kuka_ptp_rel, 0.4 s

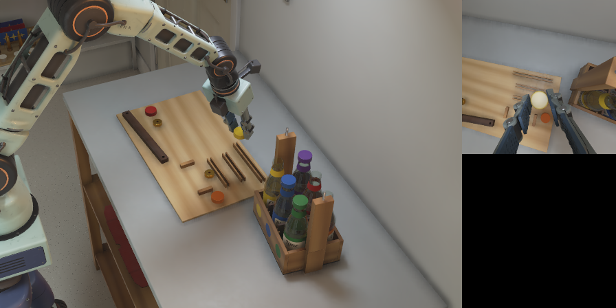R joints 5 31 12 102 5 28 -30, 610 93 209, 31 18 -93, 50 -86 0, 32. Torso joints 435. Base. Camera 35 -1055 1309, 32 66 -68, 91 -41 3

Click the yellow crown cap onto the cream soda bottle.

PTP_REL {A1 11.45, A2 -0.95, A3 2.46, A4 -3.35, A5 2.31, A6 6.39, A7 -10.57}
GRIP(0.0)
